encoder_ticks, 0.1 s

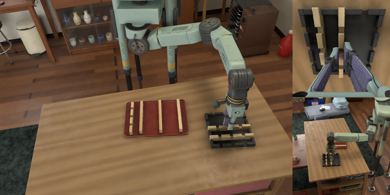R joints -86 106 90 76 74 94 90, 636 436 40, 1 0 -100, -98 -17 -1, 11. Torso joints 529. Base. Camera 1330 286 906, -67 -18 -72, -17 98 -8
1070,3258,3069,2908,2891,3112,3068,11,529,0,0,2048

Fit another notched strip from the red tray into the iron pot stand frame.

1069,3257,3069,2909,2892,3112,3068,25,529,0,0,2048
